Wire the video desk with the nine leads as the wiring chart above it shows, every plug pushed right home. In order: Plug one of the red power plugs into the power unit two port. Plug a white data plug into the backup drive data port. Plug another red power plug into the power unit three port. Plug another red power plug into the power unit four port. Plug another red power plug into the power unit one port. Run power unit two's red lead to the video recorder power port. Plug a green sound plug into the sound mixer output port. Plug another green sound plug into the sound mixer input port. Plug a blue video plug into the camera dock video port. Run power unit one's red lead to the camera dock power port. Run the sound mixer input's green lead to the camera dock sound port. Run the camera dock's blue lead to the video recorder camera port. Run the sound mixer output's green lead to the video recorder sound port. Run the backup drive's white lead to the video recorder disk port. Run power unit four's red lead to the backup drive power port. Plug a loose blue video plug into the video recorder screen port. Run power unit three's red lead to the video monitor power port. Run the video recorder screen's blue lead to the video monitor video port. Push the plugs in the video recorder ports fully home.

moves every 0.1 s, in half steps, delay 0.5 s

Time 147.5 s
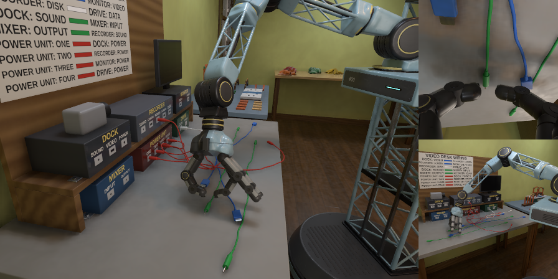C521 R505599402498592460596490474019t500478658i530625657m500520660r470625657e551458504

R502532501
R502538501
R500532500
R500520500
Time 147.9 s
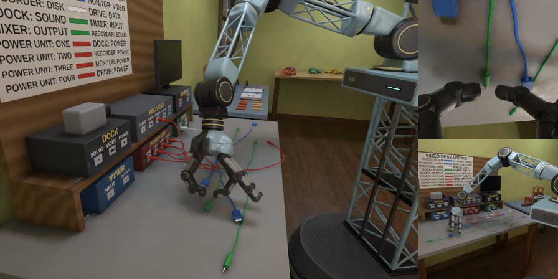C521 R505599403498592460596490474019t500478658i530625657m500520660r470625657e551458504

R502512501t500501501m500499501
Rt500503501m500496500
R504512500t500503502m500495500
R504512500m500495500
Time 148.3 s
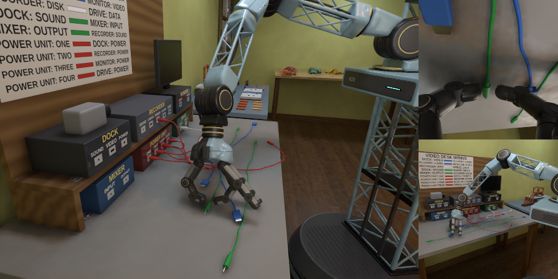C521 R505605403499592460596490474019t500478658i530625657m500520660r470625657e549462503

Rt500502502m500495500
Rt500502502m500495500
Rt500502502m500501500
Rt500502502m500502500
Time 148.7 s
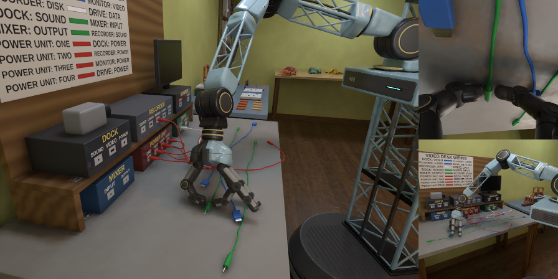C521 R504606403497592460596491474014t500480656i530625657m500518660r470625657e549463502

Rt500500501m500495497r500499501
Ri500498502r500498502
Ri500497503m500494498r500497502
Rt500501501i500497503r500497502
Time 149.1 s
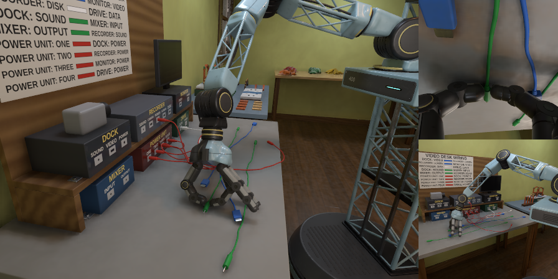C521 R504606403497592460596492474007t500483656i530625657m500513660r470625657e549463502

Rt500502500i500497502m500495498r500497502
Ri500497502m500494498r500495504
Rt500503499i500498502m500493497r500495504
Rm500493497r500495504
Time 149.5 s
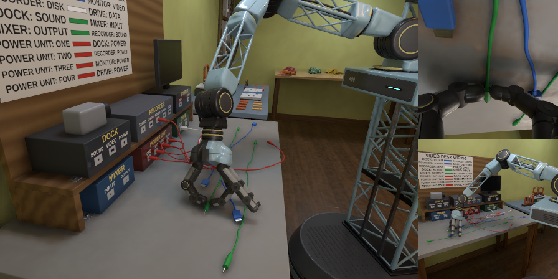C521 R504606403497592460596492474006t500483656i530624658m500512659r470624658e549463502

Rt500505499i500499501m500492496r500496503
hold
Rt500506499i500497502m500491495r500497502
R504504500
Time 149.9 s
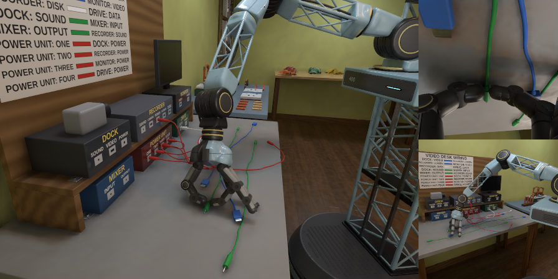C521 R505606403498592460596491474005t500483656i530620661m500511659r470618662e549463502

R504496500m500489494r500498502
R503484499t500507498i500494505m500488494r500498501
R501472498t500508496i500493505m500487493r500498502
R500456500t500509495m500486492r500497502
R500450500i500495503r500494504
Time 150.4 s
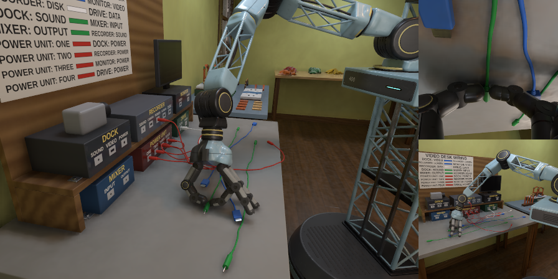C521 R505606403498592460596491474005t500483656i530620661m500511659r470613666e549463502

R500466500i500492505
R500488500i500492505r500494504
Ri500492505r500494503
Ri500492504
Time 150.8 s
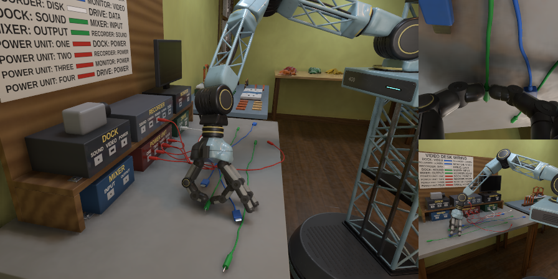C521 R505602403498592460596490474005t500483657i530613666m500511660r470611668e550459503

R500496500
R500480500500504500500i500495502r500495502
R496462502500512500500i500495502r500495502
R484468507499522497500
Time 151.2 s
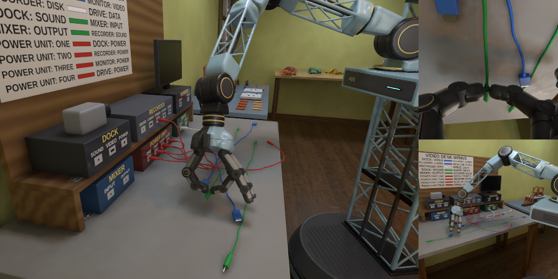C521 R505596403498592460596491474005t500483657i530606671m500511660r470605671e551456504

R468486512499532497500t500510494m500484491r500497501
R453496517499536497500t500512493m500481489
R448490519501538498500t500514491m500479486
R447482520501538498500t500515491m500477485
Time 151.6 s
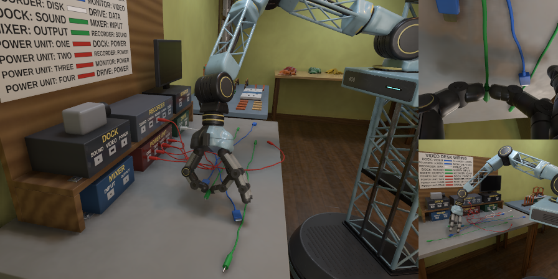C521 R505594403497592460595491472005t500483657i530598675m500511660r470598675e553452504

R448474519500538500500t500516490i500501500m500476484r500501500
R451470518498538499500t500517490i500503499r500503499
R457472515498538499500t500517489m500474482r500503499
R462480515501538498500i500502499
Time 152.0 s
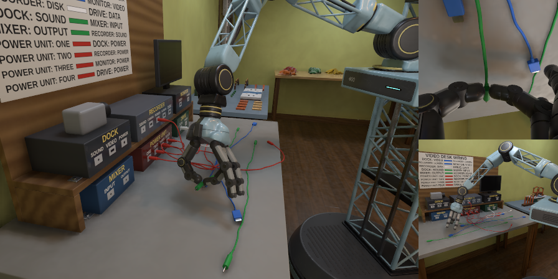C521 R499590405491592461588489454004t500483657i530595676m500511660r470595676e554448501

R466488511501538498500t500517488m500473480
R471496511498538499500
R477506512498538499500t500518488m500472480
R480512511500538500500t500519487i500499500m500471479r500499500
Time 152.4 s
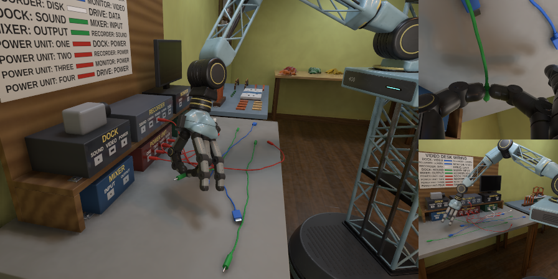C521 R486585410481592465569487428004t500484658i530597675m500511661r470596675e557441494

R483518506500538500500
R484526507500538500500i500498501m500470477r500499501
R485532510500538500500
R482536508500538500500
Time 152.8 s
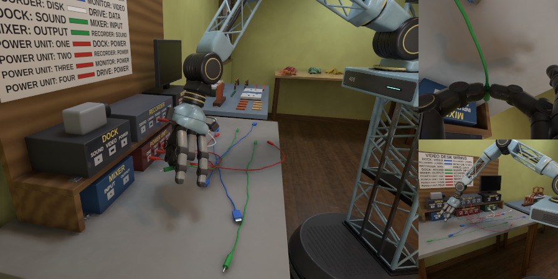C521 R479583413473592470546485412004t500484658i530598675m500511661r470598675e560437483

R477540508498538499500t500519486i500499501r500498501
R466540511498538499500
R453538514500536500500
R445528512502524501500
